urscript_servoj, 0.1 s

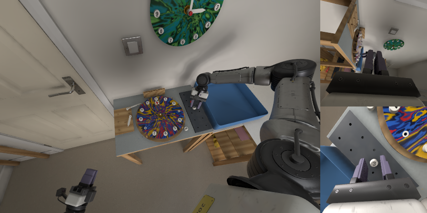R joints 67 84 -101 98 112 -67 -113, 335 -478 54, -23 42 -88, 90 44 -2, 34. L joints 70 59 -124 118 81 42 -115, 418 163 118, 57 -82 2, -1 2 100, 8. Torso joints 467. Base. Head -43 59. Camera 209 -46 692, 37 -35 -86, -69 -73 0
servoj([1.1746, 1.4574, -1.7569, 1.7152, 1.9618, -1.1651, -1.9761]) # right
rq_move(163) # right
servoj([1.2197, 1.0253, -2.1669, 2.0514, 1.4183, 0.7414, -1.9999]) # left
rq_move(233) # left
set_torso([0.467])
set_base([0.000, 0.000, 0.0000])
set_head([-0.7576, 1.0378])

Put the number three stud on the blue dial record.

servoj([1.1761, 1.3916, -1.7386, 1.6740, 1.8955, -1.3364, -2.1871]) # right
rq_move(231) # left
set_base([0.000, 0.000, 0.0001])
set_head([-0.7587, 1.0371])
